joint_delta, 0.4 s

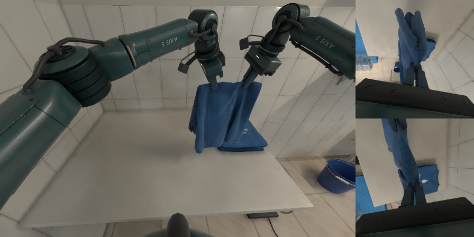R joints 104 40 -78 68 -88 94 -72, 601 -263 1223, 28 16 -95, 94 16 31, 7. L joints 108 -6 -85 50 -84 75 -26, 578 -135 1224, 33 -36 -87, 95 15 29, 6. Torso joints 462. Base. Head 0 36. Camera 117 0 1406, 81 0 -59, 0 -100 0

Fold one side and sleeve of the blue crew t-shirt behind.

R497455495448481474497501 L491506500462495489442499 E501500
